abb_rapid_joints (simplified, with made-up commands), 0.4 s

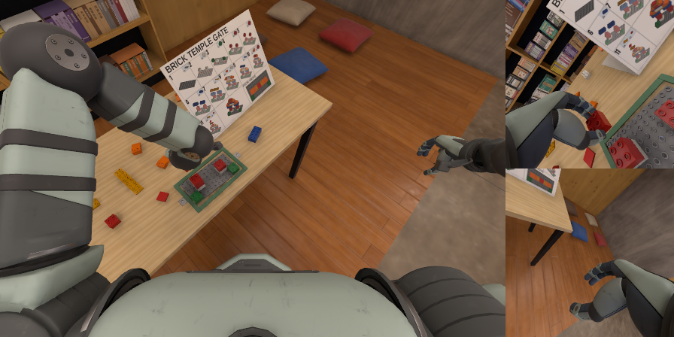R joints 138 102 60 123 78 17 -61, 391 -442 939, -2 0 -100, 98 -18 -2, 44, tips 13 11 104, 20 67 105, 5 68 105, -8 34 55. L joints 116 8 33 118 64 19 58, 453 208 826, 0 1 -100, -71 -71 -1, 26, tips 12 -20 104, 20 -58 105, 5 -58 105, -8 -36 47. Torso joints 707. Base. Head 0 62. Camera 116 -1 1423, 47 0 -88, 0 -100 0
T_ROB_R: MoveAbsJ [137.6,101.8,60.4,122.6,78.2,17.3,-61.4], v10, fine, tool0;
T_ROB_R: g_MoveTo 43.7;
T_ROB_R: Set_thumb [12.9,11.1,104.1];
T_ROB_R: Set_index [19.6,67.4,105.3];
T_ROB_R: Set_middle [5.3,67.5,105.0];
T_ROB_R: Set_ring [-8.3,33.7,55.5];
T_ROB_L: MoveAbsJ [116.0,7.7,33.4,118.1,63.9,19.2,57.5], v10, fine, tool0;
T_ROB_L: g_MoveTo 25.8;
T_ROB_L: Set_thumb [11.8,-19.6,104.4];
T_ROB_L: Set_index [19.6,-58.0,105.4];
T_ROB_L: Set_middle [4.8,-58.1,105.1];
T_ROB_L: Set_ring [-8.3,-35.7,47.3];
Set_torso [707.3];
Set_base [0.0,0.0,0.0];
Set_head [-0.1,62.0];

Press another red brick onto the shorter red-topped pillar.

T_ROB_R: g_MoveTo 43.6;
T_ROB_R: Set_thumb [12.9,11.4,104.0];
T_ROB_R: Set_index [19.6,67.7,105.3];
T_ROB_R: Set_middle [5.6,67.8,104.9];
T_ROB_R: Set_ring [-8.2,33.8,55.1];
T_ROB_L: MoveAbsJ [112.3,-4.5,38.8,104.4,65.1,10.9,55.7], v300, fine, tool0;
T_ROB_L: g_MoveTo 11.0;
T_ROB_L: Set_thumb [14.0,-45.0,95.5];
T_ROB_L: Set_index [18.1,-44.4,101.5];
T_ROB_L: Set_middle [5.0,-45.7,101.1];
T_ROB_L: Set_ring [-8.3,-35.3,47.2];
